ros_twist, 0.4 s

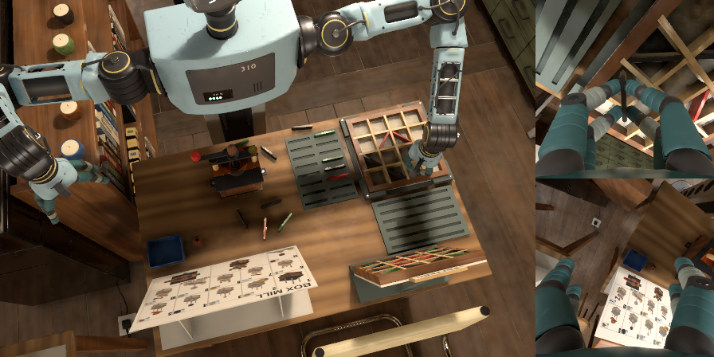R 286 -393 353, 0 0 -100, -50 87 0, 112, tips 19 -66 131, 19 66 131, -19 66 131, -19 -66 131. L 300 484 50, -5 7 -100, -75 -66 -1, 0, tips 18 6 130, 19 -10 131, -19 -8 131, -19 8 130. Base. Camera 686 -37 1232, -35 6 -93, 23 97 -2

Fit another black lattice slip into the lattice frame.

right_twist: {linear: {x: 0.000, y: 0.000, z: 0.000}, angular: {x: 0.00, y: 0.00, z: 0.00}}
right_gripper: {position: 0.112}
right_thumb: {thumb_x: 0.000, thumb_y: 0.000, thumb_z: 0.000}
right_index: {index_x: 0.000, index_y: 0.000, index_z: 0.000}
right_middle: {middle_x: 0.000, middle_y: 0.000, middle_z: 0.000}
right_ring: {ring_x: 0.000, ring_y: 0.000, ring_z: 0.000}
left_twist: {linear: {x: 0.001, y: -0.001, z: -0.008}, angular: {x: -0.01, y: 0.02, z: 0.02}}
left_gripper: {position: 0.000}
left_thumb: {thumb_x: 0.000, thumb_y: 0.000, thumb_z: 0.000}
left_index: {index_x: 0.000, index_y: 0.000, index_z: 0.000}
left_middle: {middle_x: 0.000, middle_y: 0.000, middle_z: 0.000}
left_ring: {ring_x: 0.000, ring_y: 0.000, ring_z: 0.000}
cmd_vel: {linear: {x: 0.000, y: 0.000}, angular: {z: 0.000}}
